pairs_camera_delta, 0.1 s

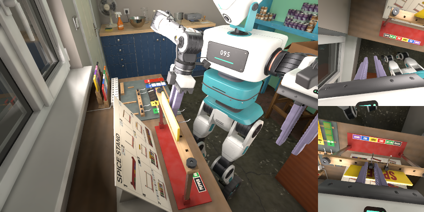R 51 20 653, -17 81 56, 22 58 -78, 24. L 311 90 400, 3 81 59, -55 -48 68, 24. Base. Camera 664, -3 -80 -60

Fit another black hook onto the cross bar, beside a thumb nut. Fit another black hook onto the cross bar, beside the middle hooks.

R: position x=+0 y=-5 z=-4 rotation rx=+0.0 ry=+0.1 rz=-0.1 | L: position x=+0 y=+0 z=+0 rotation rx=+0.0 ry=-0.1 rz=+0.0 | base forward=+0 left=+0 turn_left=+0.0
